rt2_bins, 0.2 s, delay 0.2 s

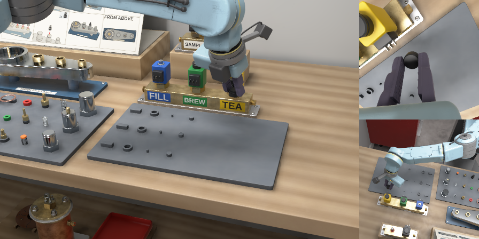R 606 -490 85, 35 -15 -93, -38 -92 0, 21. Camera -237 -680 496, 82 31 -49, 34 -94 -3

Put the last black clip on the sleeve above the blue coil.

0 135 160 140 127 127 135 217
